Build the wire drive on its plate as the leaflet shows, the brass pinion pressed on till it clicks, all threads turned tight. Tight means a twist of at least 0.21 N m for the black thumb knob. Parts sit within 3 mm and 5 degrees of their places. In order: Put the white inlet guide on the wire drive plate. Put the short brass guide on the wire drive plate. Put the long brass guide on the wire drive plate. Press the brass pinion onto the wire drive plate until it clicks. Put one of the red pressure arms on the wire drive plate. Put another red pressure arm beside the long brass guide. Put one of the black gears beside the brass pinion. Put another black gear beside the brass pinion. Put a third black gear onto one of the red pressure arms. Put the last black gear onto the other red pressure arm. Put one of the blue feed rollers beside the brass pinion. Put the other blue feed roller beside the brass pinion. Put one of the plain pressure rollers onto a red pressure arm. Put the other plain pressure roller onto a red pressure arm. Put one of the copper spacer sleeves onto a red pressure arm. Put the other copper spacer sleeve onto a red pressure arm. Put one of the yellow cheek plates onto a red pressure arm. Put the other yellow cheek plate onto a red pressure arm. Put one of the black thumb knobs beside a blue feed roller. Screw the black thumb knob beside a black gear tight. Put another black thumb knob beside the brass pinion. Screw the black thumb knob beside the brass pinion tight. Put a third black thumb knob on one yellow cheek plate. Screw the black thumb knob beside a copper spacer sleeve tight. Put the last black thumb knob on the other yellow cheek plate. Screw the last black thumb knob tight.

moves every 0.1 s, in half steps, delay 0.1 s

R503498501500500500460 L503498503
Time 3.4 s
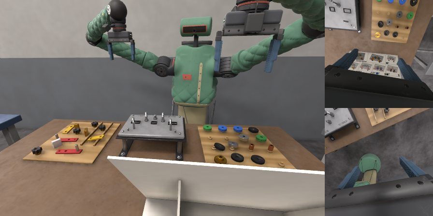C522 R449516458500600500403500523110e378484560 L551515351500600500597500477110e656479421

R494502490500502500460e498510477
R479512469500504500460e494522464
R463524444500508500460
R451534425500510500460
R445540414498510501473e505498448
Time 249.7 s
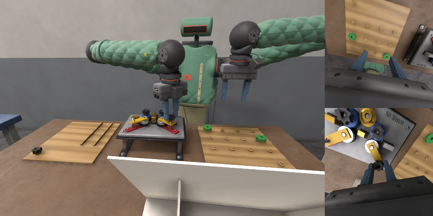C522 R508561376501600499584500554028e417505466 L566548386500600500400500509060e685485431

R497498503501592497500
R497498503501608497500e511486496
R497498503501612497500
R498498505501614497500e511486496
R498498505501612497500e513484495
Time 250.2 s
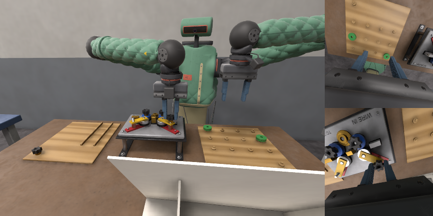C522 R508561376500600498596499472028e418501467 L567548386500600500400500509060e685485431

R497498503502610495500e513484495
R497498503502614495500
R497498503501614497500e512486497
R497498503499612498500
R498498505499612498500e514482497
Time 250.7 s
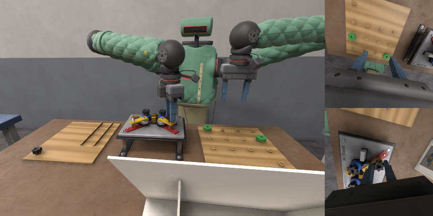C522 R508561376501600499524499403028e420494468 L566548386500600500400500509060e685485431

R498498505501612497500e516476498
R498498505501612497500
R498498505501612497500e518478497
R498498505501612497500
R498498505501610497500e522476496
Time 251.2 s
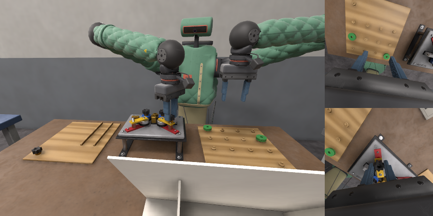C522 R508561376501600498427499431028e423485470 L566548386500600500400500509060e685485431

R498498505501610497500
R498498505503610497500e526474494
R498498505503614497500
R498498505501616497500e531470496
R498498505501616497500e535468497
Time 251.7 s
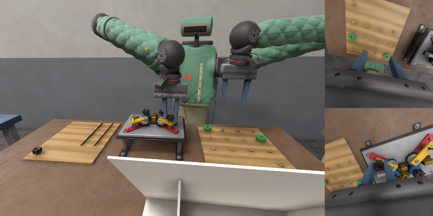C522 R508561376501600498404501529028e427475472 L566548386500600500400500509060e685485431

R498498505503614497500e535470497
R498498505502618495500
R498498505501618497500e541466495
R498498505501620497500e548460496
R498498505501618497500
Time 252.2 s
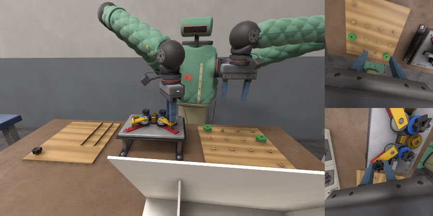C522 R508561376501600499492501600028e439461475 L566548386500600500400500509060e685485431

R498498505499608498500e550468495
R498496505500562500500
R498496505500522500500
R498496505500504500500
hold
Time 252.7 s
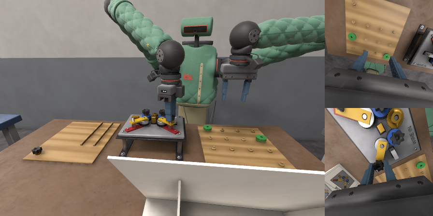C522 R508561376501600498541501591028e444455476 L566548386500600500400500509060e685485431

hold
R499496503500500500500
hold
hold
hold
R499498503
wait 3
R499498503500500500511
hold
hold
